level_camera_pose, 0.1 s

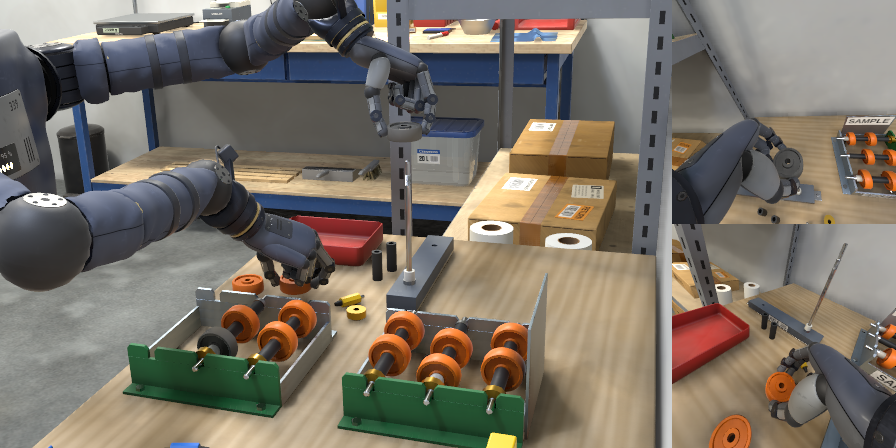R -82 488 1158, 0 91 41, 100 0 0, 41, tips 15 19 124, 24 74 125, 7 75 125, -10 40 59, -21 40 53. L 83 265 1149, 3 89 -45, -100 0 -8, 27, tips 15 -17 124, 15 -74 125, 6 -44 63, -10 -41 57, -21 -41 52. Base. Camera 523, -1 33 94, 100 4 0
R480622539500591541600500500041t500500500i500500500m500500500r500500500l500500500 L521566537503589455400500492027t500500500i500500500m500500500r500500500l500500500 B500500500

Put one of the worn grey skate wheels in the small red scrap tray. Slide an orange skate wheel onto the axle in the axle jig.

R483611538500591541600500499026t501512498i499493499m500495499r500500498l500500499 L517572545511589456403500475012t502488499i501512498m500499500r499499499
